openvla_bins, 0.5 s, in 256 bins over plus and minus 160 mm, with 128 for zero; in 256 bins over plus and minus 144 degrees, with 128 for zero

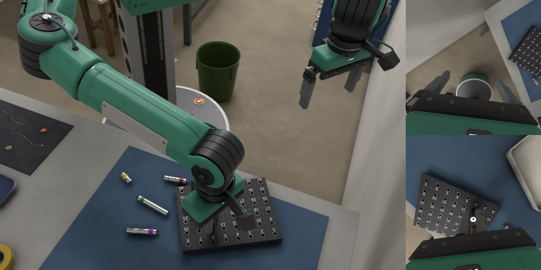R 18 174 762, -1 66 75, -74 50 -45, 12. L 263 -87 816, -1 66 75, -90 32 -30, 110. Camera 729, 1 -66 -75

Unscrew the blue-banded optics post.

128 128 128 128 128 128 62 128 128 128 128 128 128 255
